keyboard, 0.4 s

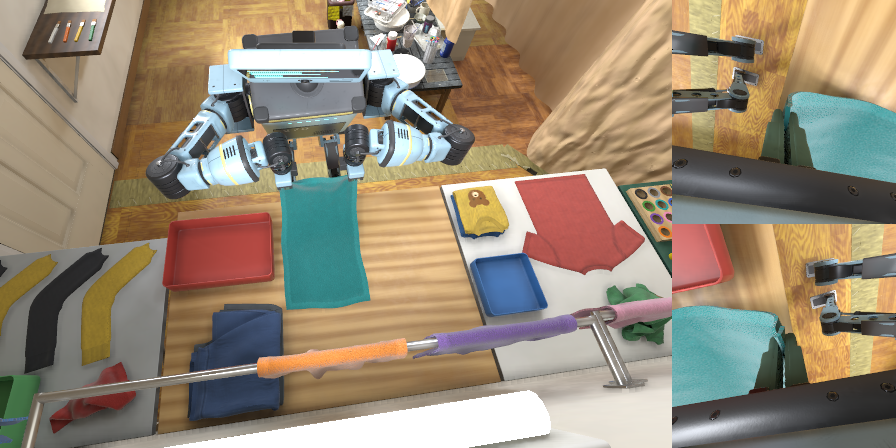R -148 911 584, -1 100 9, -16 -9 98, 5. L 70 912 620, -2 99 10, 17 10 -98, 3. Base. Camera 1835, 2 90 43, 100 -2 0

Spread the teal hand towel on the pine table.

R> a4 r2 w21 i6 j1 x5 L> a4 r1 w21 i6 j1 x3
